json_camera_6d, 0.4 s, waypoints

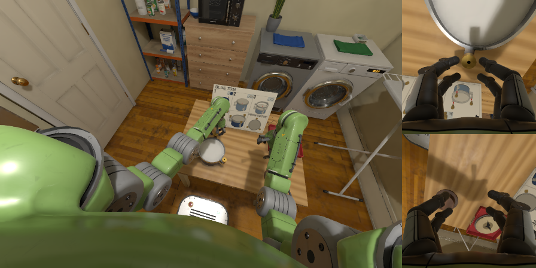R 348 83 726, 0 51 86, -16 -85 50, 70, tips 18 -43 146, 18 43 147, -18 43 147, -18 -43 146. L 98 -16 889, 1 51 86, -99 -9 6, 35, tips 18 25 146, 18 -26 147, -18 -25 147, -18 25 146. Base. Camera 1627, 0 -51 -86
{"right": {"position": [0.348, 0.083, 0.726], "rotation": [-0.987, 0.138, -0.082, -0.161, -0.849, 0.504], "gripper": 0.070, "thumb": [0.018, -0.043, 0.146], "index": [0.018, 0.043, 0.147], "middle": [-0.018, 0.043, 0.147], "ring": [-0.018, -0.043, 0.146]}, "left": {"position": [0.098, -0.016, 0.889], "rotation": [-0.104, 0.856, -0.506, -0.995, -0.086, 0.060], "gripper": 0.035, "thumb": [0.018, 0.025, 0.146], "index": [0.018, -0.026, 0.147], "middle": [-0.018, -0.025, 0.147], "ring": [-0.018, 0.025, 0.146]}, "base": [0.000, 0.000, 0.000]}

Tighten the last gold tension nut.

{"right": {"position": [0.347, 0.083, 0.726], "rotation": [-0.987, 0.139, -0.082, -0.161, -0.849, 0.504], "gripper": 0.070, "thumb": [0.018, -0.044, 0.146], "index": [0.018, 0.044, 0.146], "middle": [-0.018, 0.043, 0.147], "ring": [-0.018, -0.042, 0.147]}, "left": {"position": [0.084, -0.011, 0.886], "rotation": [0.724, 0.594, -0.351, -0.690, 0.624, -0.366], "gripper": 0.035, "thumb": [0.018, 0.025, 0.146], "index": [0.018, -0.026, 0.147], "middle": [-0.018, -0.025, 0.147], "ring": [-0.018, 0.025, 0.146]}, "base": [0.000, 0.000, 0.000]}
